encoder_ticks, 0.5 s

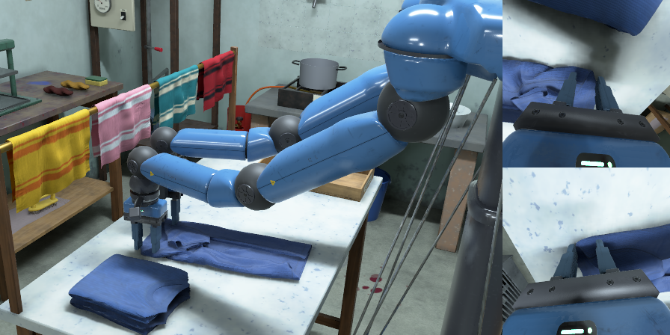R joints -12 48 40 0 -90 -81, 676 -92 23, -2 0 -100, -100 -5 2, 37. L joints -15 46 45 0 -92 -72, 659 57 24, -2 1 -100, 100 4 -2, 37. Torso joints 641. Base. Camera 72 1131 759, 27 -88 -39, -95 -31 5
1915,2599,2505,2049,1029,1125,37,1873,2568,2565,2047,1001,1226,37,641,0,0,2048

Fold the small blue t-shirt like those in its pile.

1915,2632,2417,2052,1070,1127,37,1877,2590,2502,2055,1030,1226,37,641,0,0,2048
